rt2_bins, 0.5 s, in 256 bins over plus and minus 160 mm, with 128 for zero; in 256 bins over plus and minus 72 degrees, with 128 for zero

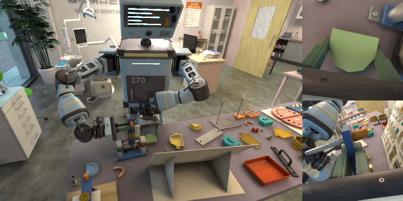R 480 -74 228, -26 97 1, 96 25 -12, 11. L 362 22 34, 40 10 -91, 24 -97 0, 77. Base. Camera 1057 -15 678, -87 5 -48, 4 100 2

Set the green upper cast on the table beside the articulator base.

0 128 128 128 128 128 128 233 128 129 121 128 128 128 41 128 128 128
